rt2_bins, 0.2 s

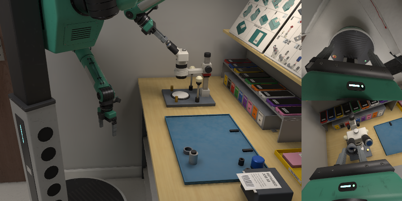R 556 -72 1127, 56 -48 -67, -67 -74 -4, 34. L 269 47 652, 0 0 -100, 0 -100 0, 110. Base. Camera -518 -1132 1494, 62 66 -43, 73 -68 2

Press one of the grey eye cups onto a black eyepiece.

0 129 127 127 128 128 128 198 128 128 128 128 128 128 0 128 128 128
